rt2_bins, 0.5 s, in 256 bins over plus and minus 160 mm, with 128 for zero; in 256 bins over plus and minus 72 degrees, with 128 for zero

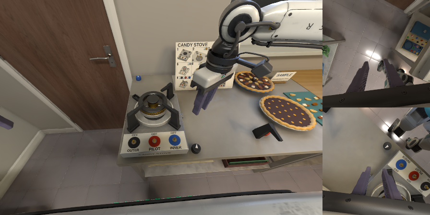R 398 -169 186, 0 0 -100, -53 85 0, 34. L 330 450 228, 0 0 -100, 54 -84 0, 44. Base. Camera 148 -6 494, 65 -5 -76, -7 -100 0

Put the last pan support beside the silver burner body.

0 116 38 116 128 128 103 188 128 128 128 128 128 128 168 128 128 128
